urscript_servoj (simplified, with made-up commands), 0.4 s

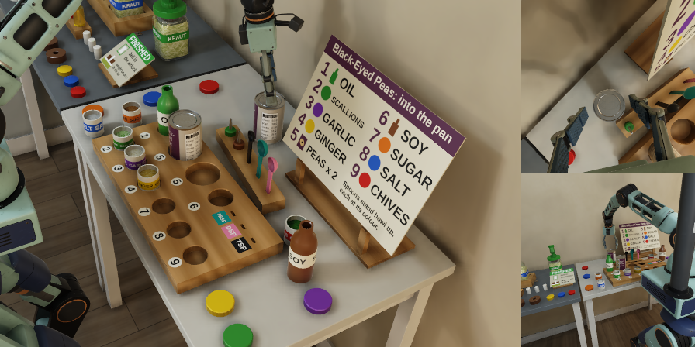R joints -27 54 -30 62 19 60 32, 701 104 148, 17 -10 -98, -51 -86 0, 91. Torso joints 353. Base. Camera 21 -940 951, 41 64 -65, 86 -50 5
servoj([-0.4636, 0.9441, -0.5163, 1.0814, 0.3312, 1.0446, 0.5576])
rq_move(87)
set_torso([0.353])
set_base([0.000, 0.000, 0.0000])

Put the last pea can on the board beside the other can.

servoj([-0.4625, 0.9750, -0.5029, 1.1074, 0.3386, 0.9865, 0.5569])
